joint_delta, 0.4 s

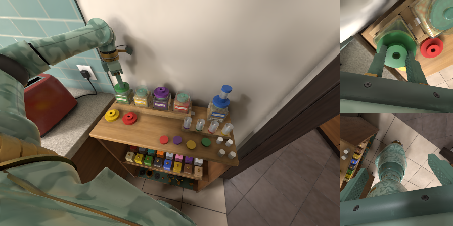R joints 160 74 -110 124 -116 151 -159, 299 -340 323, 0 -1 -100, -49 -87 1, 110. L joints 105 74 -91 90 131 -117 21, 469 479 142, 0 0 -100, -57 -82 0, 35. Torso joints 310. Base. Head 27 48. Camera 147 36 464, 59 31 -74, 46 -89 0

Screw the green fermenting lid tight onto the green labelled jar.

L454500557498498481127495 B500500500 E500500
